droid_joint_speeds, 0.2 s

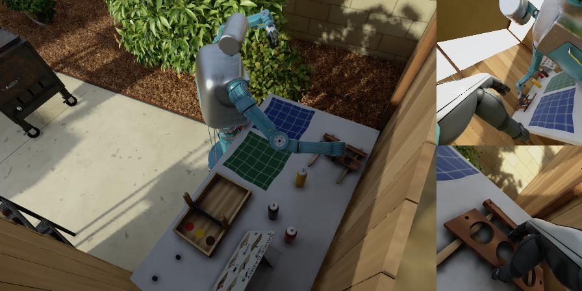R joints 44 53 -17 53 85 -70 -62, 534 -516 24, 0 0 -100, 80 59 0, 68, tips 15 4 125, 21 87 126, 4 88 125. L joints 42 69 -22 108 145 -70 -65, 399 221 288, 0 -64 -77, 0 77 -64, 90, tips 15 6 125, 21 -99 125, 4 -99 125. Torso joints 279. Base. Camera -91 -1209 1330, -1 59 -81, 97 -19 -15

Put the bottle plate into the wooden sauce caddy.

[0.00, 0.04, 0.01, 0.09, 0.00, -0.04, 0.07, 0.45, 0.004, 0.019, 0.000, -0.003, -0.016, 0.000, 0.000, -0.014, 0.002, 0.00, 0.00, 0.00, 0.00, 0.00, 0.00, 0.00, 0.06, 0.000, 0.000, 0.000, 0.000, 0.000, 0.000, 0.000, 0.000, 0.000, 0.000, 0.000, 0.000, 0.00]
